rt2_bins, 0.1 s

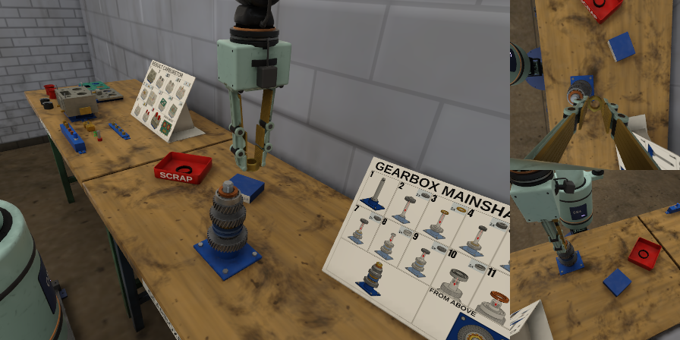R 568 -180 264, 3 -1 -100, 98 -19 3, 33. Camera 168 -640 578, 58 65 -50, 76 -64 5

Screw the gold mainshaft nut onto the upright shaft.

0 116 129 126 128 128 138 255
